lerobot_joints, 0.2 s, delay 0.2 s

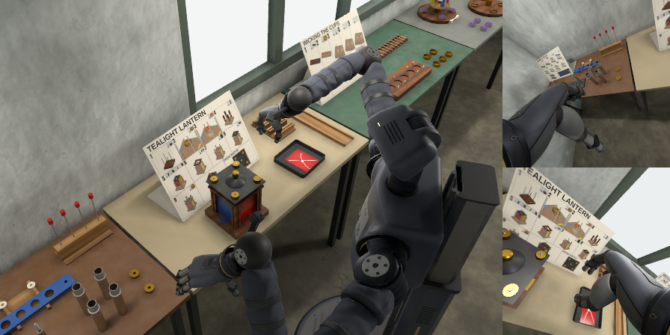R joints 139 63 -121 129 78 -90 93, 453 -297 268, 0 0 -100, 84 -54 0, 50, tips 15 14 124, 24 79 125, 7 79 125, -10 41 66, -21 39 59. L joints 67 64 -18 119 76 -113 38, 442 343 348, 0 0 -100, -100 0 0, 96, tips 15 12 123, 21 -106 124, 4 -106 125, -13 -107 122, -28 -104 102. Torso joints 607. Base. Camera 205 870 1287, 18 -69 -70, -97 -26 0
{"right_j1.pos": 139.0, "right_j2.pos": 63.3, "right_j3.pos": -120.9, "right_j4.pos": 129.2, "right_j5.pos": 77.7, "right_j6.pos": -90.0, "right_j7.pos": 92.8, "right_grip.pos": 53, "right_thumb_x.pos": 14.8, "right_thumb_y.pos": 13.7, "right_thumb_z.pos": 124.1, "right_index_x.pos": 23.8, "right_index_y.pos": 78.8, "right_index_z.pos": 125.3, "right_middle_x.pos": 6.6, "right_middle_y.pos": 79.5, "right_middle_z.pos": 125.4, "right_ring_x.pos": -9.6, "right_ring_y.pos": 40.6, "right_ring_z.pos": 66.2, "right_little_x.pos": -21.0, "right_little_y.pos": 39.4, "right_little_z.pos": 59.3, "left_j1.pos": 67.1, "left_j2.pos": 63.7, "left_j3.pos": -18.2, "left_j4.pos": 119.4, "left_j5.pos": 76.3, "left_j6.pos": -113.1, "left_j7.pos": 37.7, "left_grip.pos": 100, "left_thumb_x.pos": 15.0, "left_thumb_y.pos": 12.0, "left_thumb_z.pos": 123.1, "left_index_x.pos": 21.1, "left_index_y.pos": -105.7, "left_index_z.pos": 124.2, "left_middle_x.pos": 4.0, "left_middle_y.pos": -106.2, "left_middle_z.pos": 125.3, "left_ring_x.pos": -12.6, "left_ring_y.pos": -106.9, "left_ring_z.pos": 121.5, "left_little_x.pos": -28.2, "left_little_y.pos": -104.4, "left_little_z.pos": 102.2, "t1.pos": 606.8, "forward.pos": 0.0, "left.pos": 0.0, "turn_left.pos": 0.0}

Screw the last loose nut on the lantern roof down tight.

{"right_j1.pos": 141.0, "right_j2.pos": 75.1, "right_j3.pos": -122.6, "right_j4.pos": 128.8, "right_j5.pos": 73.6, "right_j6.pos": -88.6, "right_j7.pos": 77.9, "right_grip.pos": 53, "right_thumb_x.pos": 14.9, "right_thumb_y.pos": 13.8, "right_thumb_z.pos": 124.1, "right_index_x.pos": 23.7, "right_index_y.pos": 79.0, "right_index_z.pos": 125.3, "right_middle_x.pos": 6.6, "right_middle_y.pos": 79.4, "right_middle_z.pos": 125.5, "right_ring_x.pos": -9.7, "right_ring_y.pos": 40.8, "right_ring_z.pos": 65.7, "right_little_x.pos": -20.8, "right_little_y.pos": 39.4, "right_little_z.pos": 59.3, "left_j1.pos": 66.9, "left_j2.pos": 63.8, "left_j3.pos": -18.1, "left_j4.pos": 119.4, "left_j5.pos": 76.3, "left_j6.pos": -113.0, "left_j7.pos": 37.6, "left_grip.pos": 100, "left_thumb_x.pos": 15.0, "left_thumb_y.pos": 12.0, "left_thumb_z.pos": 123.1, "left_index_x.pos": 21.1, "left_index_y.pos": -105.7, "left_index_z.pos": 124.2, "left_middle_x.pos": 4.0, "left_middle_y.pos": -106.2, "left_middle_z.pos": 125.3, "left_ring_x.pos": -12.6, "left_ring_y.pos": -106.9, "left_ring_z.pos": 121.5, "left_little_x.pos": -28.2, "left_little_y.pos": -104.4, "left_little_z.pos": 102.2, "t1.pos": 606.9, "forward.pos": 0.0, "left.pos": 0.1, "turn_left.pos": 0.0}
